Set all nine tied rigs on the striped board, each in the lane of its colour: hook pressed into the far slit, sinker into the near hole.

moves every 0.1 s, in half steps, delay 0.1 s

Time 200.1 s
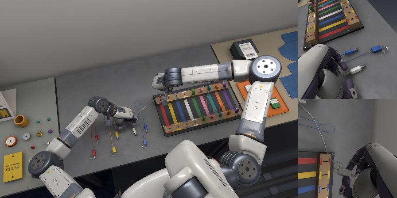C564 R522745382540590517414531539004t518533606i518560608m507544566r490542559l478541553e603668356 L476775346507595470406496466009t518470607i517435608m507457574r490460565l478461559e405723286

L508506497
L513514494500498500500
L521526493
L525534493500498500500
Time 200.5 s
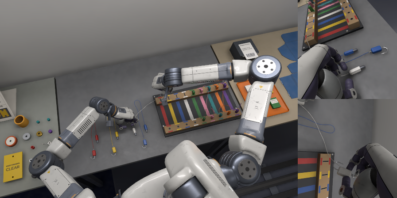C564 R522745382540590517414531539004t518533606i518560608m507544566r490542559l478541553e603668356 L477776345507595470406496466009t518470607i517435608m507457574r490460565l478461559e405724286

L525540493500498500500
L521540493
L514534496
L506526497
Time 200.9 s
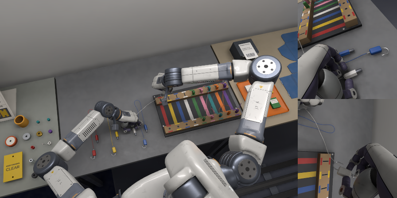C564 R522745382540590517414531539004t518533606i518560608m507544566r490542559l478541553e603668356 L482783344508595470407496465009t518470607i517435608m507457574r490460565l478461559e408728286

L500516500
L500510500
hold
hold
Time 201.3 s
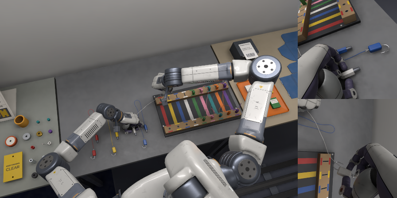C564 R522745382540590517414531539004t518533606i518560608m507544566r490542559l478541553e603668356 L483787344508595470407496465009t518470607i518436608m507457574r490460565l478461559e409729286

hold
Lt500495500i501505501
hold
Li500505500
Lt500499500i500503500
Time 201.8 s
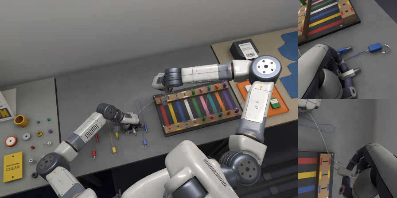C564 R522745382540590517413531539004t518533606i518560608m507544566r490542559l478541553e603668356 L483787344508595470407497465003t518467607i518440608m507457574r490460565l478461559e409729286

Lt500501499i500502499m500499499
Lt501498498i501504498m500500497r500499498l500500498
Lt501496497i501505497m500500497r500500497l501500497
Lm500500497
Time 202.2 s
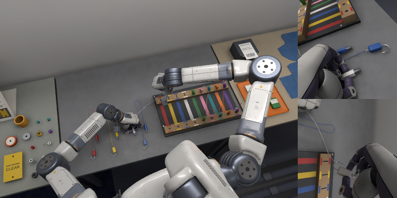C564 R522745382540590517414531539004t518533606i518560608m507544566r490542559l478541553e603668356 L483787343508595470407496465003t518467606i519442607m507457572r490459564l478461558e409730286

Lt500496498i501504499m500500497r500500497l501499497
Lt499498499i500502500m500500497
Lm500500497r499500497l500500498
Lt500498499r499499498l500499498
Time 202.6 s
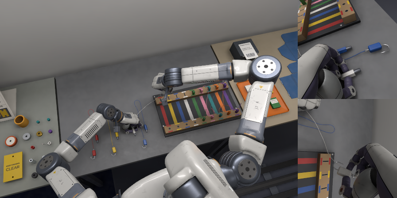C564 R522745382540590517414531539004t518533606i518560608m507544566r490542559l478541553e603668356 L483787343508595470407496465002t518466606i519442607m507457568r491460561l479460555e409730286

hold
L500498500
L500488500
L500476500
R500500502502502500500 L502458498502500500500e488478502
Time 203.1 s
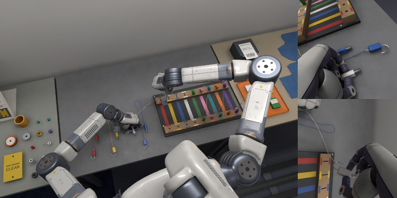C564 R522745382540590517414531539004t518533606i518560608m507544566r490542559l478541553e603668356 L483787343508595470407496465002t518466606i518442608m507457567r490459559l479459553e409729286

R505500505504504497500 L505442493506500499500e482470500
R510500513507508495500 L515430488512502500500
R515502518513512492500 L526426482521506503500
R520500528519514489500 L541428476529508504500
